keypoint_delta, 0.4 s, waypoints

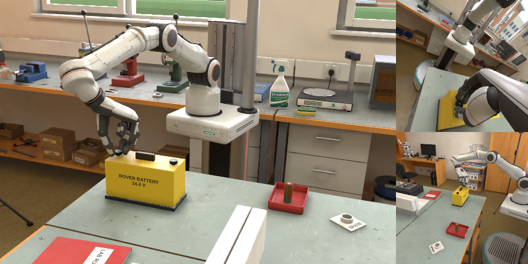R -245 529 1324, 1 100 0, 75 -1 66, 17, tips 23 48 176, 35 86 178, 8 86 177, -14 61 79, -31 60 72. Base. Camera 686, 1 33 94, 100 -2 0

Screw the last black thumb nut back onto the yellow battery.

R504499499523499482471500517t499498499i500503500m500503500r500500499l501499500 B500500500
